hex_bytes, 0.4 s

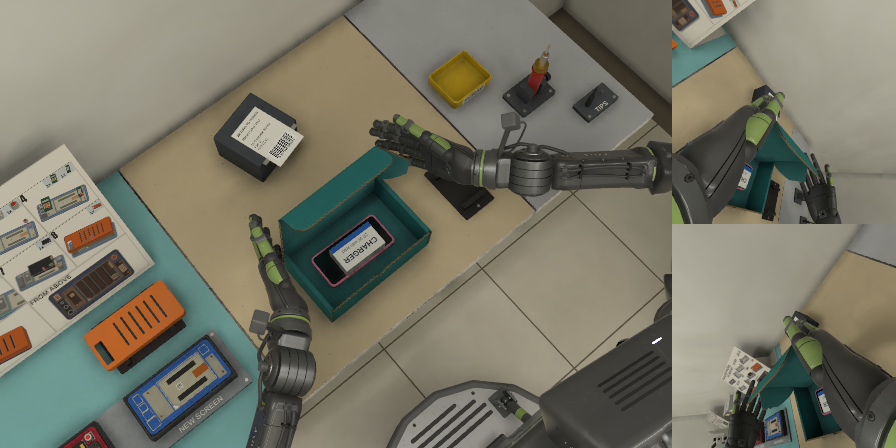R 67 1121 529, -92 -4 -38, -37 39 84, 30, tips 55 104 74, 26 144 97, 4 154 102, -17 145 97, -40 123 84. L -60 1119 419, 56 -5 83, 75 -39 -53, 30, tips 55 -104 75, 27 -144 96, 5 -153 102, -18 -145 97, -40 -123 86. Base. Camera 1360, -1 93 36, 100 2 0

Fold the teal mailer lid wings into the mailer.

6D96DC8558147FE815B0F8008008008008008008008008008008008007FF7FB8146D091B845800800800AFA800800800800800800800800800800800800800800800800800800
